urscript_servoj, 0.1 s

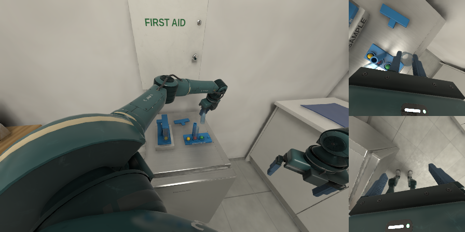R joints 66 11 -60 82 58 -106 40, 512 -33 1005, 8 2 -100, 30 -95 1, 110. L joints 92 37 -105 50 -100 81 -82, 615 429 998, 6 35 -94, 99 -14 1, 29. Torso joints 466. Base. Head 51 36. Camera 85 68 1410, 51 63 -58, 78 -63 0
servoj([1.1436, 0.1989, -1.0409, 1.4331, 1.0067, -1.8505, 0.7063]) # right
rq_move(0) # right
servoj([1.5984, 0.6472, -1.8403, 0.8791, -1.7523, 1.4176, -1.4398]) # left
rq_move(188) # left
set_torso([0.466])
set_base([0.000, 0.000, 0.0000])
set_head([0.8903, 0.6199])

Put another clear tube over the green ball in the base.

servoj([1.6087, 0.6555, -1.8395, 1.0268, -1.7295, 1.5503, -1.0589]) # left
rq_move(200) # left
set_base([0.000, 0.000, 0.0001])
